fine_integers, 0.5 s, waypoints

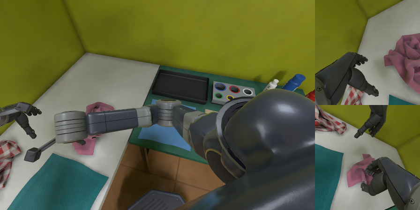R 457 65 905, 0 0 -100, 98 20 0, 32, tips 15 23 124, 21 70 125, 4 70 125, -13 71 122, -28 73 109. L 599 181 932, 0 0 -100, -97 25 0, 95, tips 15 8 124, 21 -102 126, 4 -101 126, -13 -102 121, -27 -98 106. Base. Head -35 52. Camera 95 -42 1412, 50 -35 -79, -57 -82 0
45689,6458,90457,19884,24322,-77,3189,1513,2315,12403,2117,6978,12512,427,7030,12513,-1291,7124,12179,-2786,7306,10907,59857,18094,93214,-19196,24865,-10,9450,1491,814,12424,2128,-10153,12561,372,-10120,12575,-1267,-10239,12136,-2718,-9770,10568,0,0,0,-6122,9085

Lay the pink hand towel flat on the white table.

45500,6917,90423,19818,24386,-103,3219,1524,2283,12408,2118,6997,12516,425,7000,12450,-1294,7118,12182,-2778,7290,10906,59881,18058,93214,-19190,24859,5,9517,1501,809,12423,2121,-10179,12586,379,-10104,12578,-1258,-10275,12201,-2774,-10055,10395,104,-252,-49,-6097,9087
